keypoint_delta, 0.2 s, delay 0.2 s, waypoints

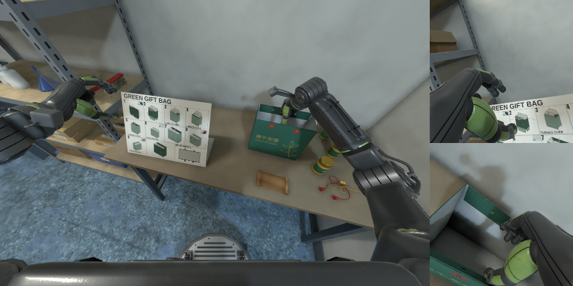R 305 427 496, 0 100 -2, 30 1 95, 67, tips 17 7 124, 22 98 127, 4 80 125, -13 82 123, -30 94 108. L -293 238 350, 33 70 64, 17 62 -77, 58, tips 15 -10 124, 24 -83 126, 6 -83 125, -10 -41 66, -22 -39 59. Base. Head 0 50. Camera 1391, 0 77 64, 100 0 0

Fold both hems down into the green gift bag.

R500500500501501505498500497t501504499i500503499m500498500r500499499l500501500 L499501500502495504503501497t500500501i500501499m500501500r500500499l500500499 B500500500 E500500
